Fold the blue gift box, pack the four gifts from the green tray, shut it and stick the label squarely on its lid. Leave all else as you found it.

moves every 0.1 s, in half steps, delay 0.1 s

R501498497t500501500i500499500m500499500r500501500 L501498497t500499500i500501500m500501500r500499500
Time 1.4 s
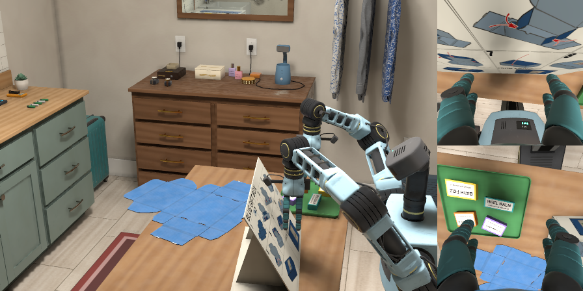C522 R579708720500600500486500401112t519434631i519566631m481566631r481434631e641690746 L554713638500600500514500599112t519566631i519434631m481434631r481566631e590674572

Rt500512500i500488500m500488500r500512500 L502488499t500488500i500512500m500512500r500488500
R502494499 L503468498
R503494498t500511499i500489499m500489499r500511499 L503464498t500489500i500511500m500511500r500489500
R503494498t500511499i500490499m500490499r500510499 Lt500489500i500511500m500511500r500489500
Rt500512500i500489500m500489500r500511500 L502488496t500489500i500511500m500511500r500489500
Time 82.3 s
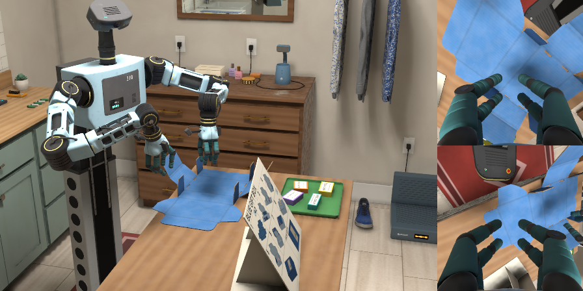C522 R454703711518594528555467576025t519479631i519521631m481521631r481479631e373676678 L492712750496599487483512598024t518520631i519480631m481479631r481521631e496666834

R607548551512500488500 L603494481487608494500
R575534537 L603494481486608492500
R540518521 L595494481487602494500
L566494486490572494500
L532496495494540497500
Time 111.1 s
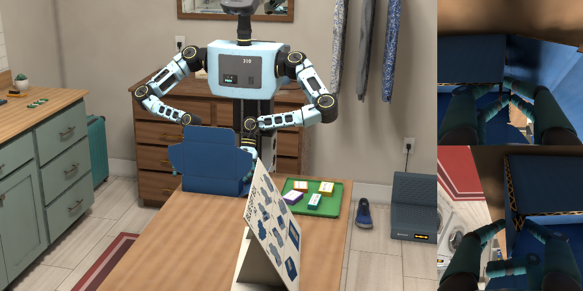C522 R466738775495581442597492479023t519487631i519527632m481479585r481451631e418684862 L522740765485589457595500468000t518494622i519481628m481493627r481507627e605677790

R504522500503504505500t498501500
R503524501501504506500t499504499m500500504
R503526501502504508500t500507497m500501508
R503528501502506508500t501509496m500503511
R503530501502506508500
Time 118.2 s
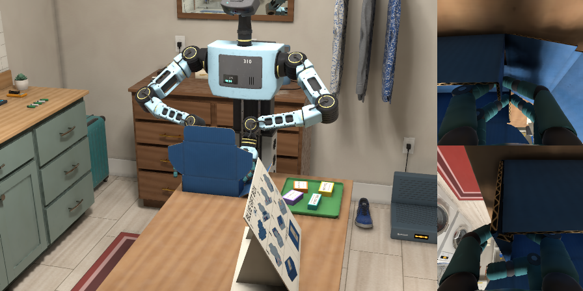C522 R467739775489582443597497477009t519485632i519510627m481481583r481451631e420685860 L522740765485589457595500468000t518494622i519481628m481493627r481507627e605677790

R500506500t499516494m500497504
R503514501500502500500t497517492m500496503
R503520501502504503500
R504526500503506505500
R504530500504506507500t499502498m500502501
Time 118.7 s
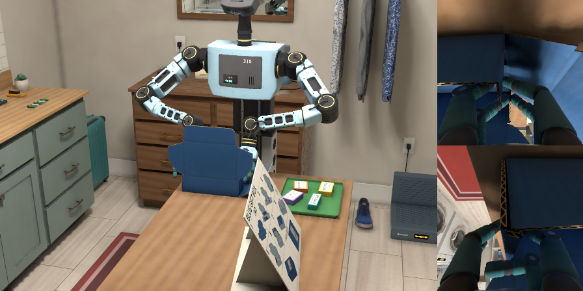C522 R467739775490582443597496477008t519486632i519511628m481477583r481451631e420685860 L522740765485589457595500468000t518494622i519481628m481493627r481507627e605677790

R503534501502506508500t500503497m500504503
R503536501502506508500t500505497m500506508
R501534502501506506500t500508497m500505515
R501536502502508508500t500510497
R503536501503508510500t500512497
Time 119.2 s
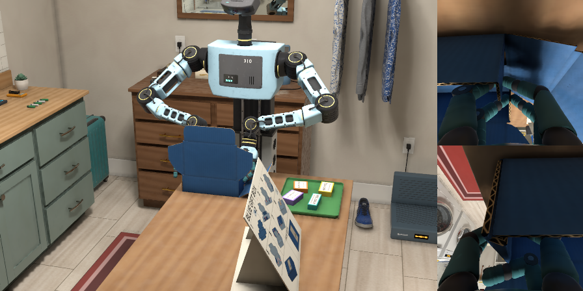C522 R467740775483582445596501473008t518485631i519510627m481478577r481451631e422687857 L522740765485589457595500468000t518494622i519481628m481493627r481507627e605677790

R503536501503508512500
R503534501502506508500
Rt501502500m500503513
Rt501503500m500505515
Rt501505499
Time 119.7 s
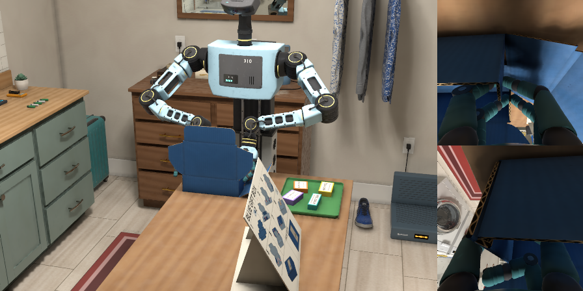C522 R467740775477582447595507469008t518485632i519510627m481478576r481451631e425688855 L522740765485589457595500468000t518494622i519481628m481493627r481507627e605677790

Rt501508498m500505515
R498530501499500498500t501511496
R498522501497494490500t500513494
R497512502496488481500
R497506502495486480500
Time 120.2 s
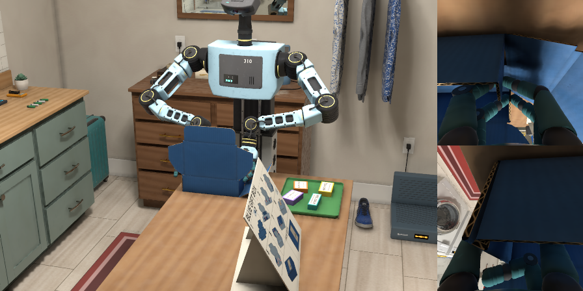C522 R467740775481582446596504472008t519485632i519510627m481478578r481451631e423687857 L522740765485589457595501468000t518494622i519481628m481493627r481507627e605677790

R496500500494488482500t499505498m500502511
R497500499496492486500t499507498m500502511
R497500499498494489500t499509496
R499500498499496491500t499512495m500500508
R499504498t500514494m500499506
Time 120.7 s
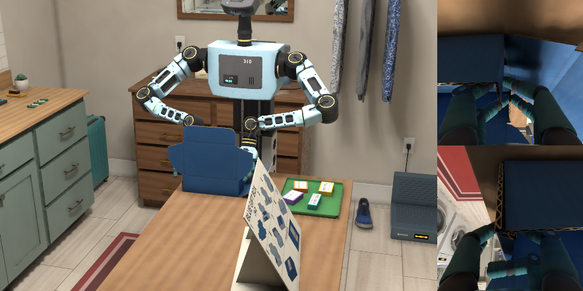C522 R467739775492582443597495478008t518485632i519510627m481481585r481451631e419685861 L522740765485589457595500468000t518494622i519481628m481493627r481507627e605677790

R502510499499500498500t500515494m500497505
R502518499499502503500
R504524500501504506500
R503530501504506507500t500502500m500500498
R503534501504508507500t501504500m500500498
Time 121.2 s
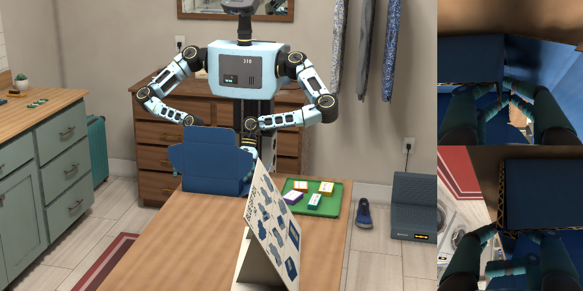C522 R467739775489581443597497477008t518486631i519510627m481478584r481451631e420685861 L522740765485589457595500468000t518494622i519481628m481493627r481507627e605677790

R503536501502508508500t501505499m500501499
R501534502502506508500t501508498m500502507
R502534503501506506500t500511496m500504514
Rt500514495
R500532504
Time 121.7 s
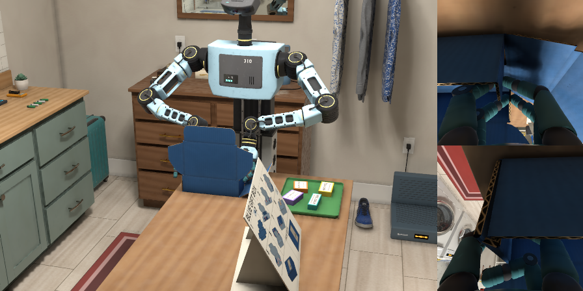C522 R467740774482582445596503472007t519486632i519509627m481477576r481451631e423687857 L522740765485589457595500468000t518494622i519481628m481493627r481507627e605677790

R500524504499500498500
R500516504499496494500t499502499m500502512e490492506
R502514503t499504498m500505515
Rt499505497
Rt500508496
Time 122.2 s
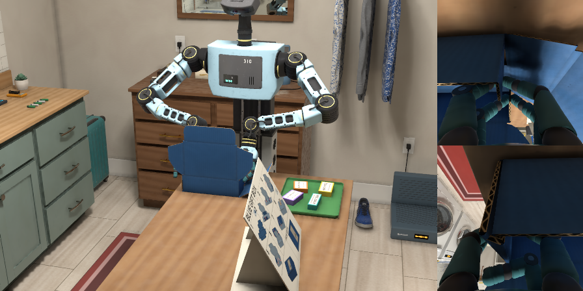C522 R467740775485582445596500474009t518485632i519510627m481479578r481451631e421686858 L522740765485589457595500468000t518494622i519481628m481493627r481507627e605677790

Rt500510495m500505515
Rt501512495m500506514
hold
Lt500517509i500488499m500489500r500511500
Lt500527510i500489499m500491499r500508499
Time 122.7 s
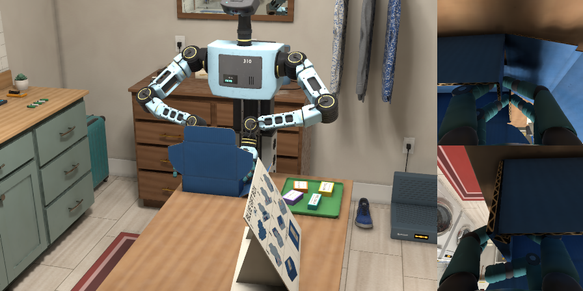C522 R467740775485582444596500474008t519487631i519511628m481480580r481451631e421686858 L522740765485589457595500468000t518495622i519480628m481492626r481508627e605677790

Lt500528510i500489499m500492498r500508498
Lt500525503i500491501m500487501r500513501
Lt500518500i500498503m500485504r500516504
Lt500521498i500501503m500489504r500512504
Lt501520496
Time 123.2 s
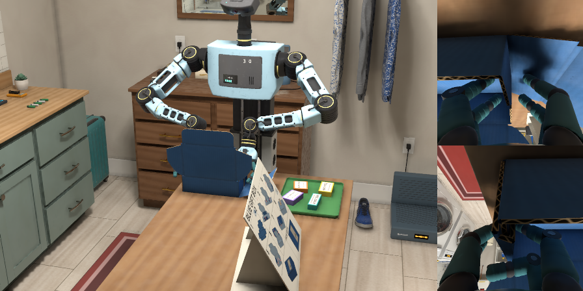C522 R467740775485582444596500474007t519488630i519511628m481481581r481451631e421686858 L522741765486589457595500469048t518534631i519469629m481474629r481526629e605677790

Lt501516496i500502501m500498501r500502501
Lt501504498
Lt500499500i500501500
Lt500499500
Lt500502499
Lt501503499
Lt501503499
Lt500503499
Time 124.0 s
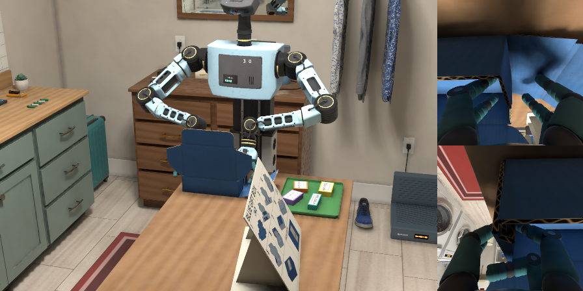C522 R467740775485582444596500474007t519488630i519511628m481481581r481451631e421686858 L522741765486589457595500469060t520548627i519471630m481472630r481528630e605677790

Lt500503499
L502504499t500503499
Lt501503499
Lt501503499
L502504499
Lt500501499
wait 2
L502496499
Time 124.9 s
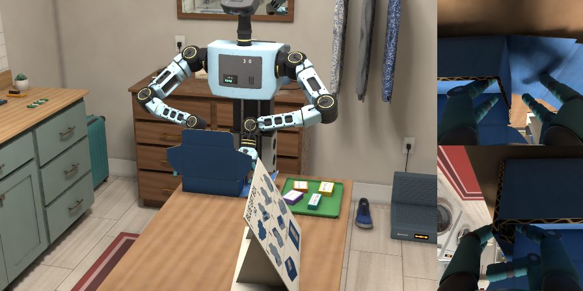C522 R467740775485582444596500474007t519488630i519511628m481481581r481451631e421686858 L522741765486589457595500469065t520552624i519471630m481472630r481528630e605677790

L502484499499500503500t501499500
L502452499497504511500
L503420498495506519500e548458502
L517402485492508526500e569444510
L532400472491508528500m500499501r500500501
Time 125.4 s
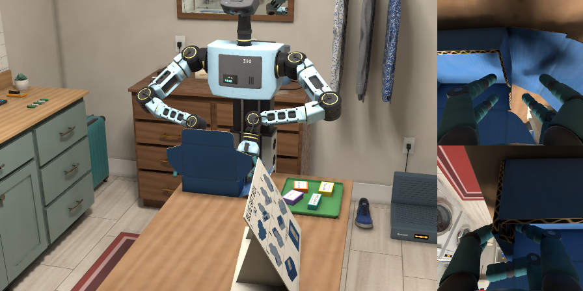C522 R467740775485582444597500474007t519488630i519511628m481481581r481451631e421686858 L523732764479587455594505467064t521551624i519471630m481472630r481528630e608674790

L544404460493508527500i500501501
L546412456492508526500
L534436466494506517500m500500501
hold
hold
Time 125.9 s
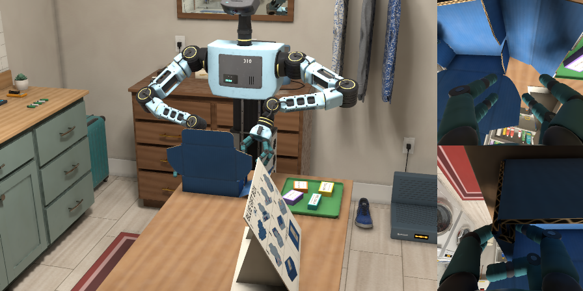C522 R467740775485582444596500474007t519488630i519511628m481481581r481451631e421686858 L530714757463580453590519461063t521551624i519472631m481471631r481529631e625663796

hold
hold
hold
Lt498483506i500484500m500511501r500519500
Lt497485507m500519495r500520500
Lt498484506m500519495
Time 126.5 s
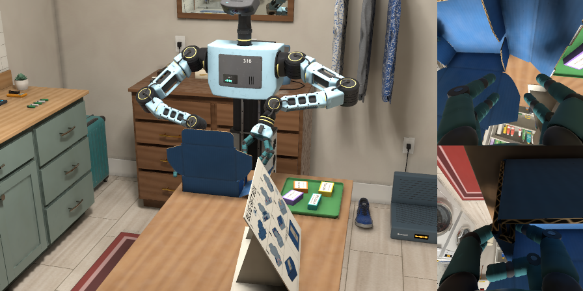C522 R467740775485582444597500474007t519488630i519511628m481481581r481451631e421686858 L530713757462579452590520461062t520540630i519462631m481480631r481541631e626662797

Lt499480502m500519493
Lt500479500m500518492
Lm500517490
Lm500516489
Lm500515488
